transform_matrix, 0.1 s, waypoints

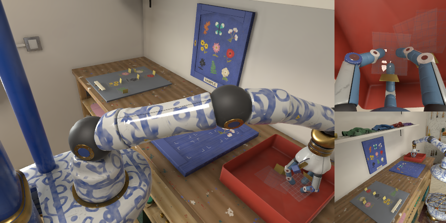R 609 -316 30, 1 1 -100, 57 82 1, 27, tips 0 -20 146, 18 10 146, -20 12 146. Base. Camera -36 -451 593, 49 69 -53, 82 -56 3
matrix: -0.823 0.568 0.014 0.609 0.568 0.823 0.007 -0.316 -0.008 0.014 -1.000 0.030; gripper: 0.027; thumb: 0.000 -0.020 0.146; index: 0.018 0.010 0.146; middle: -0.020 0.012 0.146
base: 0.000 0.000 0.000

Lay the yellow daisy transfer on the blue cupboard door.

gripper: 0.028; thumb: 0.000 -0.022 0.147; index: 0.019 0.011 0.146; middle: -0.018 0.011 0.147
base: 0.000 0.001 0.000
